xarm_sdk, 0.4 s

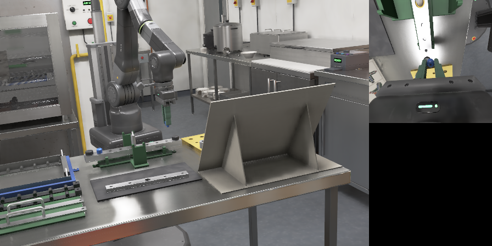R 468 7 121, 0 1 -100, -98 19 0, 18. Base. Camera 1858 -686 524, -85 47 -26, 50 86 -8
arm.set_servo_cartesian([467.8, 6.6, 120.8, 179.8, 0.4, -100.7])
arm.set_gripper_position(142)
base.move(0.0, 0.0, 0.0)

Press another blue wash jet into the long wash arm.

arm.set_servo_cartesian([455.9, -93.5, 137.2, 179.8, -0.1, -100.7])
arm.set_gripper_position(3)
base.move(0.0, -0.1, 0.0)
